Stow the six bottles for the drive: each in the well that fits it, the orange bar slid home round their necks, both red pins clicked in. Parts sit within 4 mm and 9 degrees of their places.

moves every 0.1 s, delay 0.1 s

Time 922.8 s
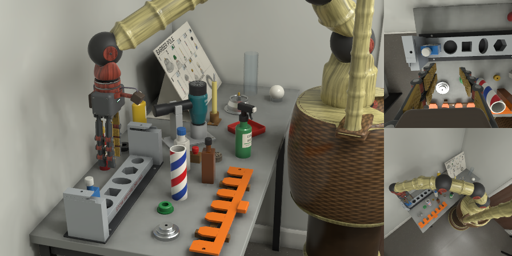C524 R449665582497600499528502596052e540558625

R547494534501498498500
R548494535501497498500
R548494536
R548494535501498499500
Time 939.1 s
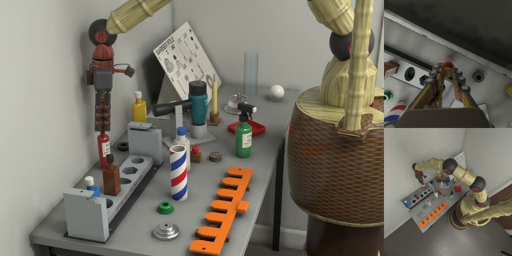C524 R430674651490600498481500598018e531559657

R524451497500511500500
R526448497500514499500
R526448496500516499500
R526450496500517499500
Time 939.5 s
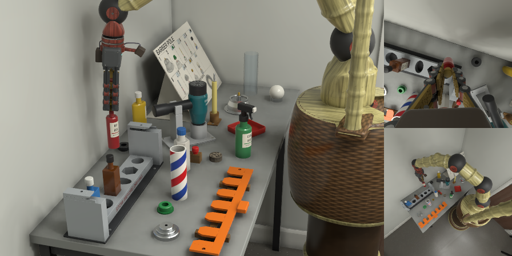C524 R439656649490599499497500600018e542546656

R526457496499516499500
R525466497499515499500
R522481498500512499500
R518496498500510499500
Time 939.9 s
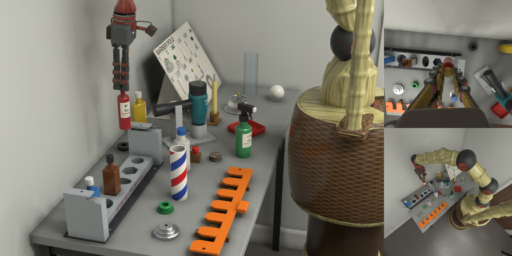C524 R449641648490599501519501598018e553536656

R515516498500507499500
R513531499500505500500
R511544500500503500500
R508547500499502500500
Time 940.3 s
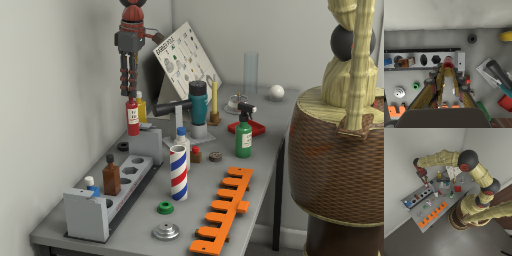C524 R454649647491600502528501596018e556535655

R505543500
R503535500
R502523500
R502513500
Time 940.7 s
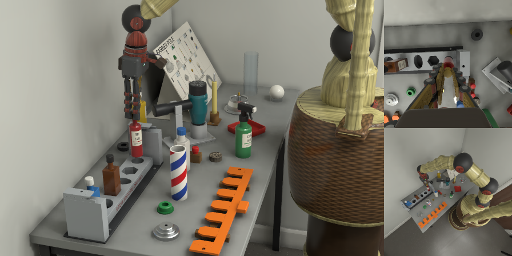C524 R455665647491600501529501596018e551540654

R502504500
hold
hold
R501497501
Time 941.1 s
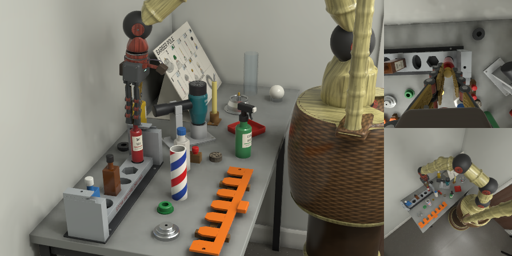C524 R455669647491600501529502596018e549542654

hold
R501498501
R501499501501500500500
R501501501
R501502501
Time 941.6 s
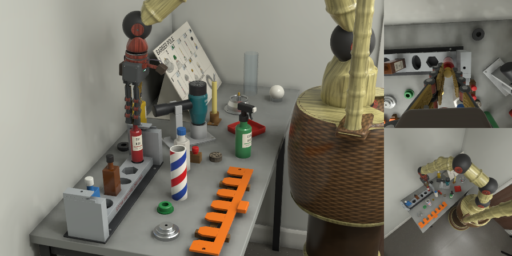C524 R455669647491600502529501596018e549542654

R501504501
R501504501
R502504500
R502504500
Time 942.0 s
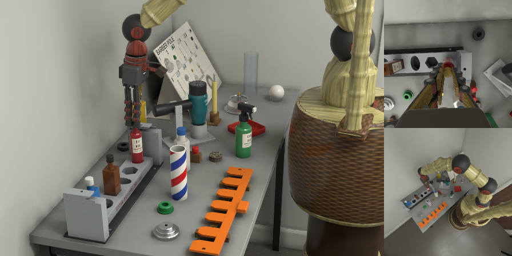C524 R455671647491600502529501596018e548543654

R502504500
R502504500
R501503501
R501503501
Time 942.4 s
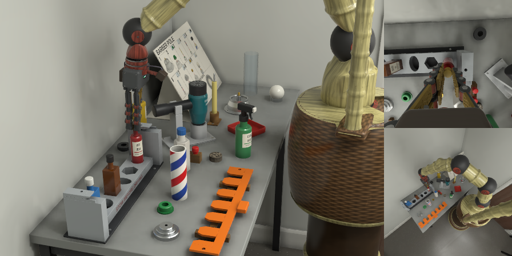C524 R455674647491600502529501596018e547544654

R501504501
R501504500
R501504500
R501503500
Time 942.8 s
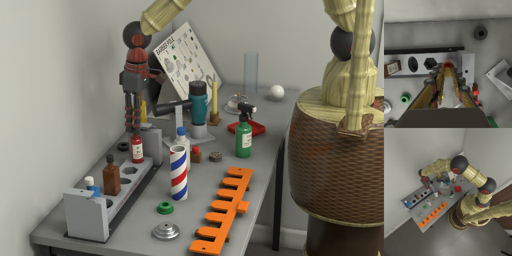C524 R455676647491600502529501596018e546546654

R502504500
R501498500
hold
R501498501
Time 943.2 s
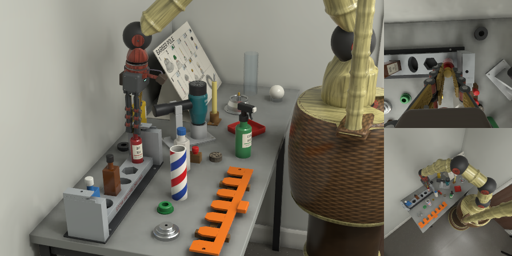C524 R455676647491600502529501596018e546546654

hold
hold
hold
R502499500500500500512
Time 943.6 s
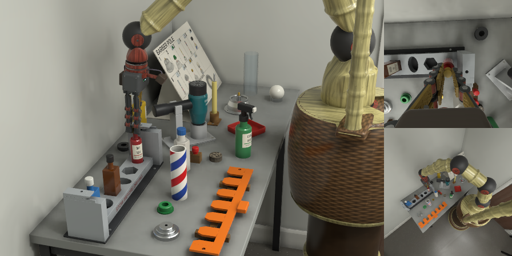C524 R455676647491600502529501596018e546546654

hold
hold
R502498500500500501500
hold
hold
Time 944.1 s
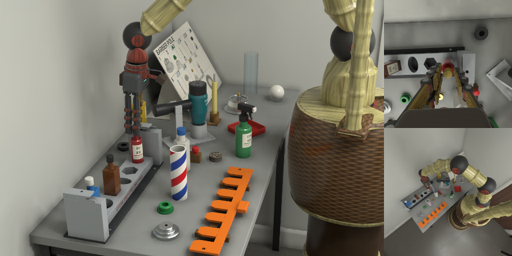C524 R455677647491600502529501596027e546546654

hold
R501494501
R501487501500500500526
R501478504
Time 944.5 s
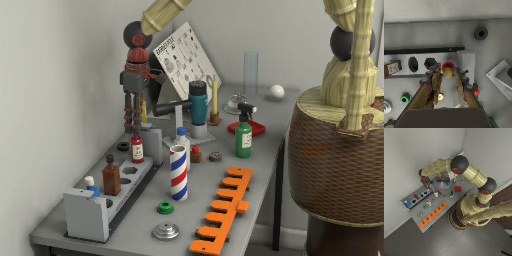C524 R455676647491600502529501596030e546545654

R501472508500499500500
R500474520500496500500
R500479535500492499500
R499486548500488499500
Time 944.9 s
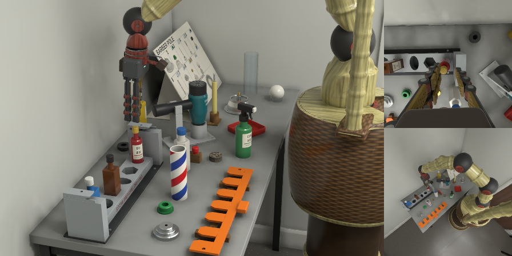C524 R455666652491600502525501597036e550541656

R498491555500485499500
R499496557500483499500
R499499556500482500500
R500500555501481500500
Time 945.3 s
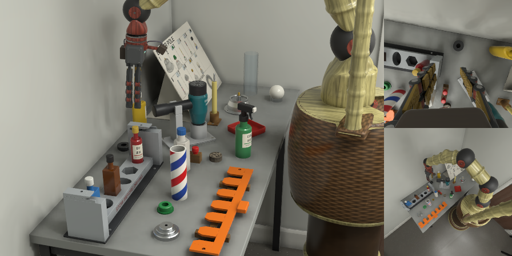C524 R454664674492600499504501600056e550541665

R499501555501480500500
R499502556501480499500
R499503557501481499500
R499503556501483500500
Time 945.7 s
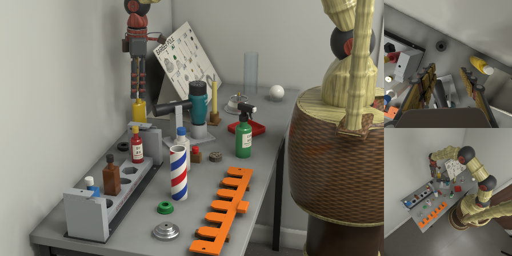C524 R453665696493600498477501597056e547543676

R499503554501484500500
R500503548501487500500
R499504540501490500500
R500504527501494501500
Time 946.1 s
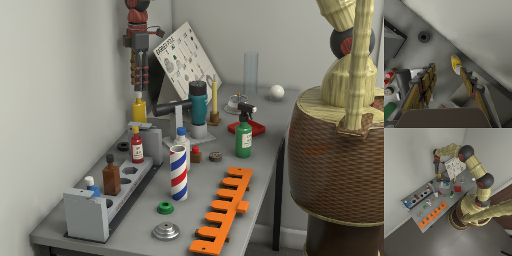C524 R452667717495600497457501590056e544548686

R501505515
R501502506
R502500502500500500500
hold
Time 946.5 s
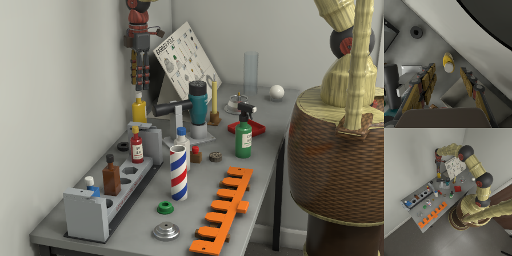C524 R451669722494600497454500589056e543551690

hold
R501499500
hold
hold
hold
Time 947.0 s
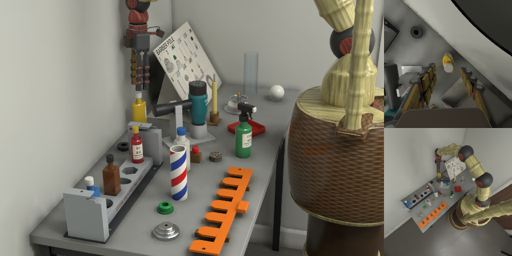C524 R452669722494600497454500589056e543551690

R501499499
hold
hold
hold
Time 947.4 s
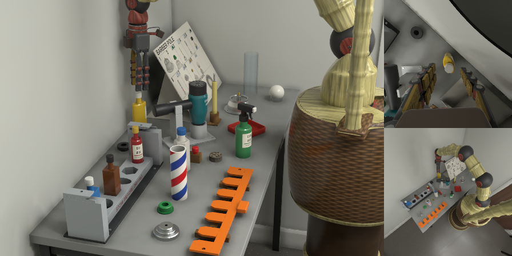C524 R451669722494600497454500589056e543551690

R501503501500499501482
R501508502500499502500
R501516502499499502500
R500519502499499503500
R501518501
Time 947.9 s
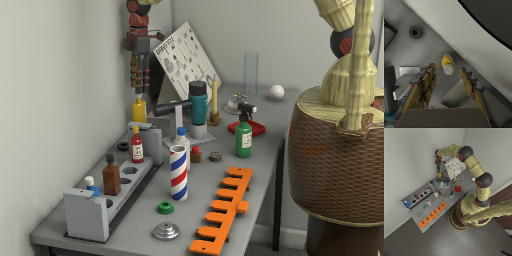C524 R451673722493600496453500588054e542553691

R501510500
hold
R501499500
hold
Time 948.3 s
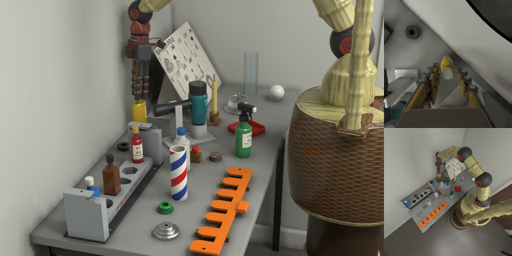C524 R451679723491600496452499588038e541555692

R501499500500500500462
hold
R502498500
hold
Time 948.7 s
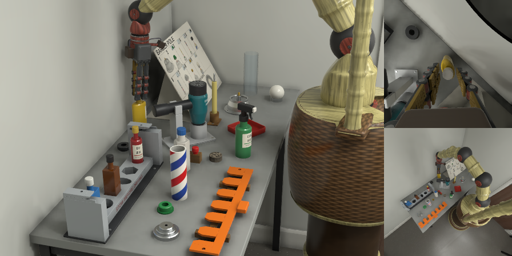C524 R451679723491600496452499588038e541555692

hold
hold
hold
hold
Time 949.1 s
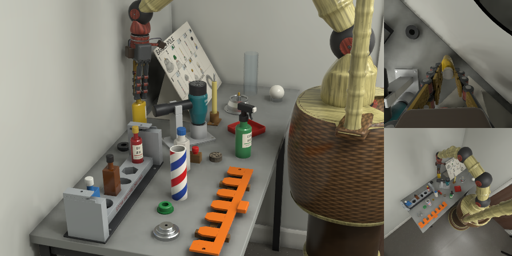C524 R451679723491600496452499588023e541555692

hold
hold
hold
hold
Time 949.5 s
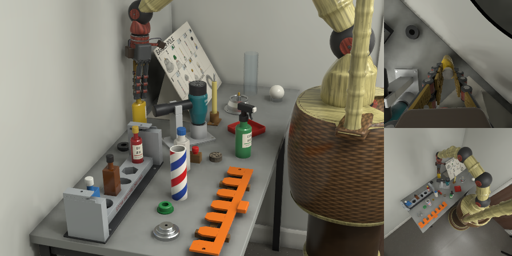C524 R451679723491600496452499588022e541555692

hold
hold
R501498501
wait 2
R502491501
R502482499
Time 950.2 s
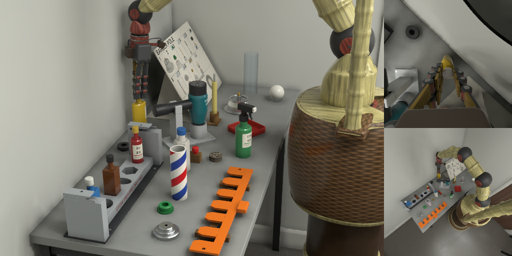C524 R451679723491600496452500588022e541555692

R501469494500501500500
R501461487500502500500
R500458477500505500500
R500459467500507500500
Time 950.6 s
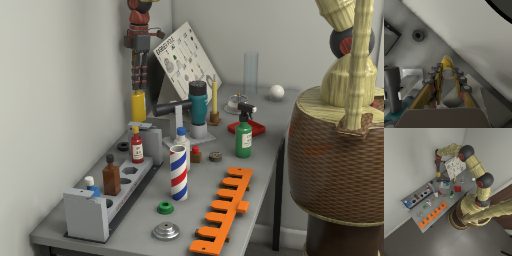C524 R451669720491600496453499589022e544550689

R499463459499510500500
R499465454499512500500
R499469451499514499500
R499470450500515500500
